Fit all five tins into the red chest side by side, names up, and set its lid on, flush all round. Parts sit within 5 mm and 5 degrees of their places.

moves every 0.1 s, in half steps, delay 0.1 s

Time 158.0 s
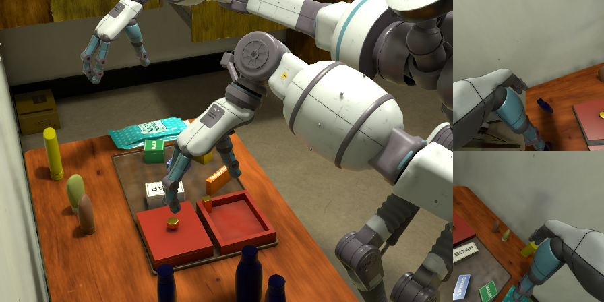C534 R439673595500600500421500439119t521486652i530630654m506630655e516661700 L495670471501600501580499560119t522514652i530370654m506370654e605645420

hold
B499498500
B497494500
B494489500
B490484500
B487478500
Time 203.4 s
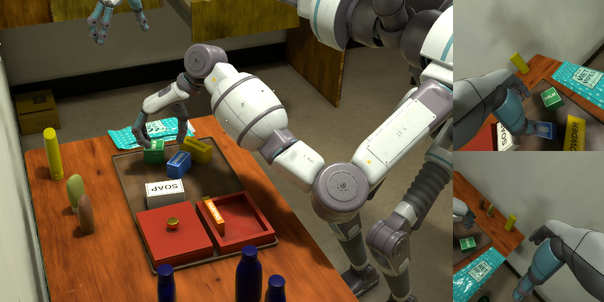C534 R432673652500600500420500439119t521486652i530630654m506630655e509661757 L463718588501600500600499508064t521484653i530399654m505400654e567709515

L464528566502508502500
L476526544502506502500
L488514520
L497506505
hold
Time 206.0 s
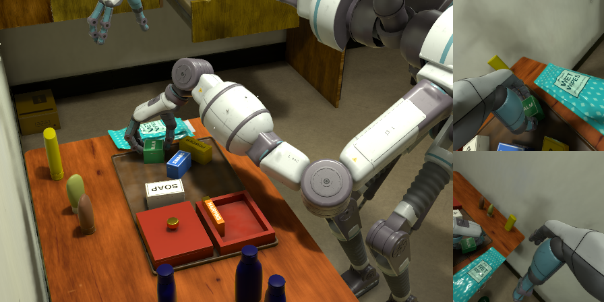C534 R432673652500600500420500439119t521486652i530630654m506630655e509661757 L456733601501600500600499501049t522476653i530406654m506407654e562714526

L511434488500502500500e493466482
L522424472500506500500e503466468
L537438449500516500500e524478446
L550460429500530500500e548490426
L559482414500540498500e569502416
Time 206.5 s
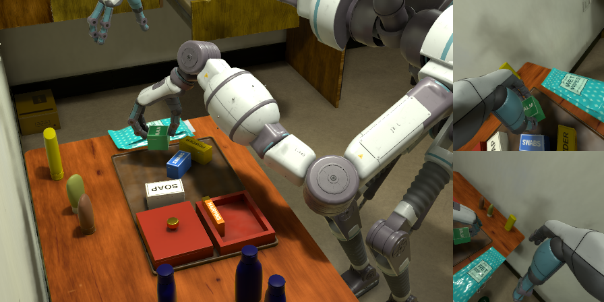C534 R432673652500600500420500439119t521486652i530630654m506630655e509661757 L462717593500600500600500493049t521476653i530407655m506407654e562708520

L564494409502544498500e579506416
L566500410502544498500
L566502410500544498500
L564502407500544498500
L564500407500542498500
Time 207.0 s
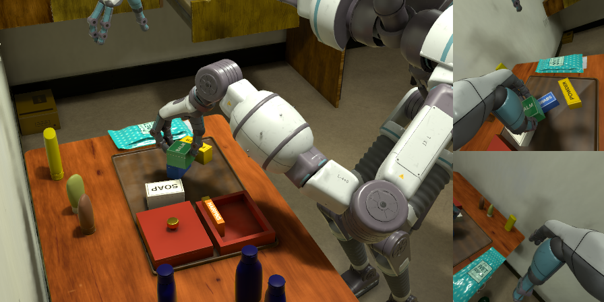C534 R432673652500600500420500439119t521486652i530630654m506630655e509661757 L479715569500600500589500454049t521476653i530407655m506407654e583709498

L564502407500542498500
L566502410500544498500
L566502410500544498500
L564502407500544498500
L564504409500542498500
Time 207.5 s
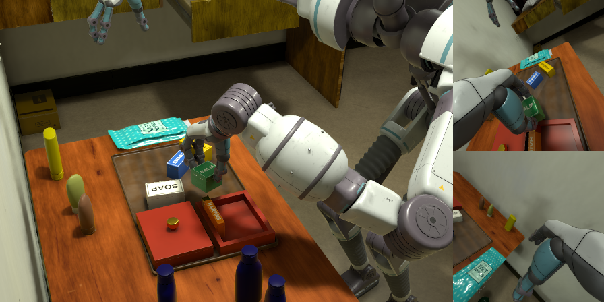C534 R432673652500600500420500439119t521486652i530630654m506630655e509661757 L497715545499600500564500423049t521476653i530407655m506407654e602708485

L561506413500540498500
L552508427501536496500
L540508445501528496500
L523508466498516498500
L509504486
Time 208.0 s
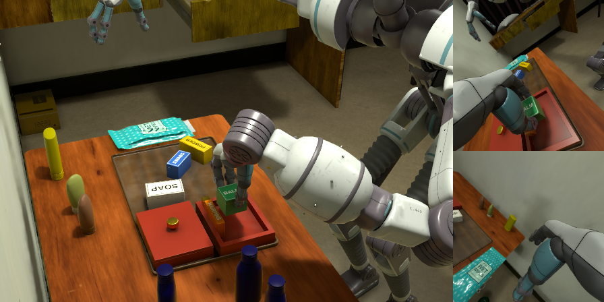C534 R432673652500600500420500439119t521486652i530630654m506630655e509661757 L510716526499600501537501407049t521476653i530407655m506407654e615707479

hold
hold
hold
L498506498500502498500
L499512496500504498500
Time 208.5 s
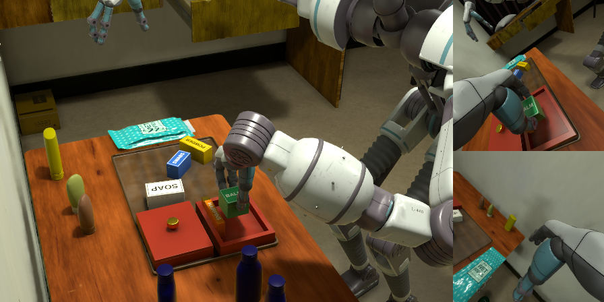C534 R432673652500600500420500439119t521486652i530630654m506630655e509661757 L511717525500600500536500407049t521476653i530407655m506407654e615707479

L498520498
L500526500500502500500e508506500
L500530500
L500528500
L502526500
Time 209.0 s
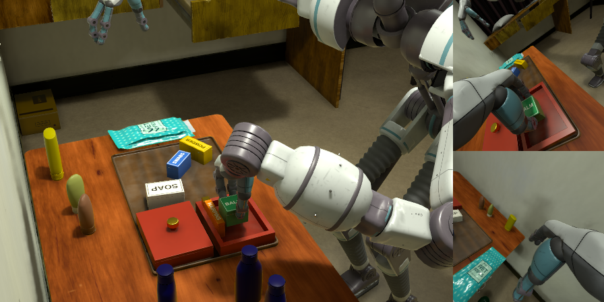C534 R432673652500600500420500439119t521486652i530630654m506630655e509661757 L510722525501600501534500406049t521476653i530407655m506407654e616708479

L500522500
L496518497
L495518497
L494514499
L498510500
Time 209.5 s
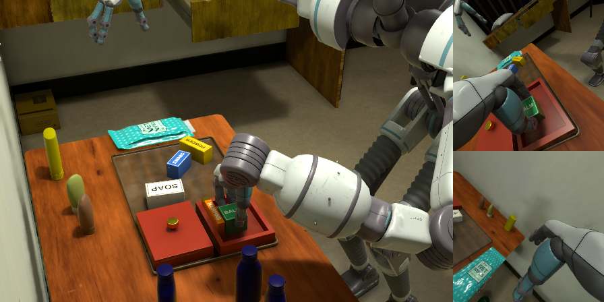C534 R432673652500600500420500439119t521486652i530630654m506630655e509661757 L510728525501600501534500406049t521476653i530407655m506407654e617711480

L500504500
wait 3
Lt501489498i499507499m500504499
Lt499500500i500501500m500501500
Lt500501500i500499500m500499500
hold
Lt501500500i500499500m500499500
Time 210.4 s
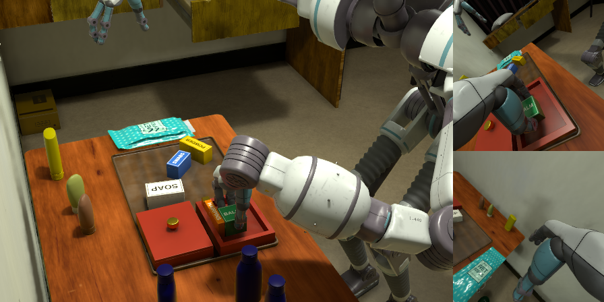C534 R432673652500600500420500439119t521486652i530630654m506630655e509661757 L510730525501600501534500406053t521478653i530406655m506406654e617711481

Li500499500m500499500
L500498500t500505500i500495500m500495500
L500492500t500509500i500491500m500491500
L500470500t500512500i500490500m500489500
L497450504500498500500t500511500i500490500m500489500
L491444514500488500500m500493500
L482454529500476500500
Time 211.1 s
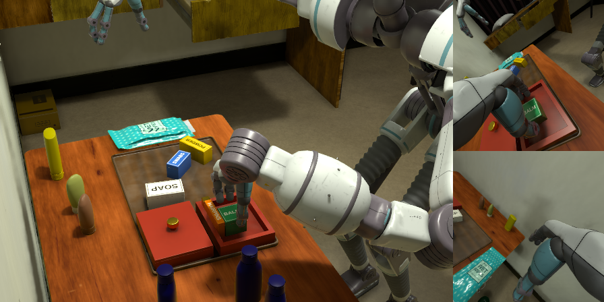C534 R432673652500600500420500439119t521486652i530630654m506630655e509661757 L510725525501600501534500406073t521488653i530396655m506395654e616709480

L475474542500460500500
L472490547500448500500e500502500
L471498549500444502500e502506502
L471500551500444502500e495508505
L469500551502444502500
